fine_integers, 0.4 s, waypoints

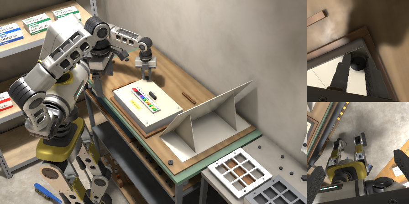R 297 -167 533, 0 0 -100, 0 -100 0, 110. L 295 456 95, 0 0 -100, 99 11 0, 23. Base. Camera 664 -1083 1281, -16 74 -66, 98 19 -3
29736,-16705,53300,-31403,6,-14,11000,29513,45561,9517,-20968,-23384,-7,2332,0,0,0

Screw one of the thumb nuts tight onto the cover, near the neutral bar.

29751,-16692,53291,-31405,6,-9,11000,29575,45580,9511,-29398,-11059,-7,1749,0,1,-3
